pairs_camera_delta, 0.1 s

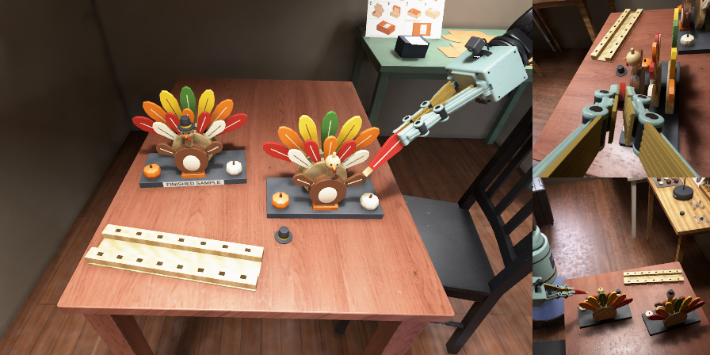R 315 -100 714, -77 63 14, -16 -39 91, 6. Base. Camera 616, 2 -76 -65

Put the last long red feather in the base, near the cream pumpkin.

position x=+45 y=-13 z=+24 rotation rx=+4.8 ry=-2.1 rz=+7.9 grip=-6 | base forward=+0 left=+0 turn_left=+0.0
